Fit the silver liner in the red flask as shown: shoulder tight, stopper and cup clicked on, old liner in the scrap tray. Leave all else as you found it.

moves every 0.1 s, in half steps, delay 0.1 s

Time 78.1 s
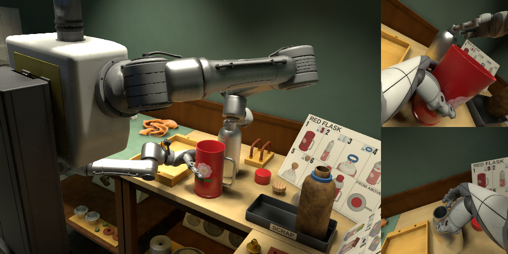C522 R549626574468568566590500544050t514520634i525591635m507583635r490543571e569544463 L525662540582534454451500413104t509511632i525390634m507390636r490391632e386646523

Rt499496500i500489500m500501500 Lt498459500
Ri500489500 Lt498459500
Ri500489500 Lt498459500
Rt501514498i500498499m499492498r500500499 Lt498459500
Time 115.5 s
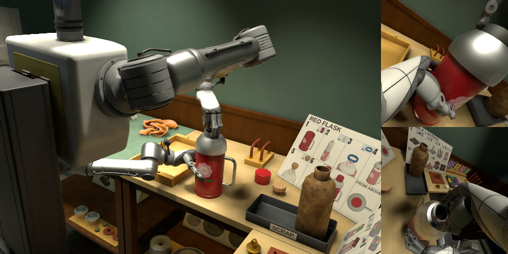C522 R526621539500600500517500401048t513518634i526582635m506582635r489547560e548537494 L525662540582534454451500413104t509511632i525389634m507389636r489391632e386646524

R504500498502612500500t505547484 Lt498460500i498538502
R504500496502612502500t505547484 Lt498460500
R502500496502610502500t505547484 Lt498460500
R502500496500610502500t505547484 Lt498460500
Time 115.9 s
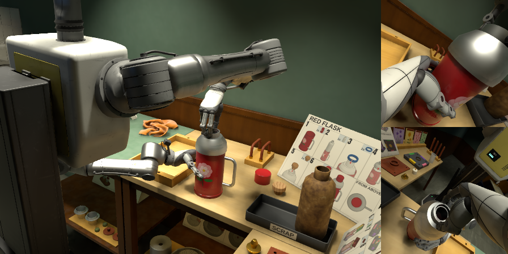C522 R526621539500600500442500418048t513518634i526582635m506582635r489547560e555544487 L525662540582534454451500413104t509510632i525390634m507389636r489391632e386646523

R502500496500612502500t505547484 Lt498460500
R502500498502612502500t504547484 Lt498459500
R502500496502606500500t504547484 Lt498459501
R502500496502594502500t504547484 Lt498459501m499521500
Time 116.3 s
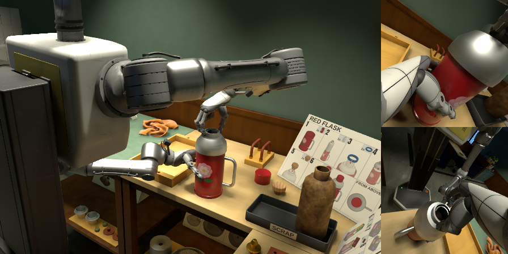C522 R526621539501600500402501482048t513518634i526582635m506582635r489547560e566547471 L525662540582534454451500413104t509511632i526389634m507389636r490390632e386646524

R502500496502580502500t504547484 Lt498459501
R500500498502568502500t504547484 Lt498459501
R500500498502556500500t504547484 Lt498459501
R498500498502546500500t504547484 Lt498459501
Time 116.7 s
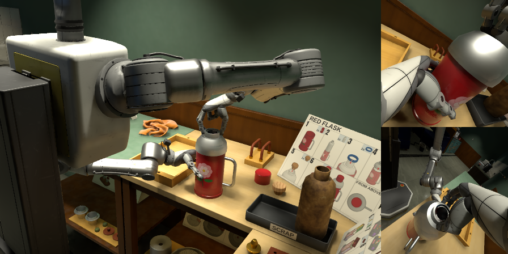C522 R526621539500600500406500534048t513517634i528582635m507582635r489547560e571545457 L525662540582534453450500413104t509511632i526389634m508389636r490391632e385646524

R498500498502538500500t504547484 Lt498459501
R500498498500530500500t504546484i494476494m501477492 Lt498459501
R500498498500522500500t504546484 Lt498459501
Rt504546484 Lt498459501
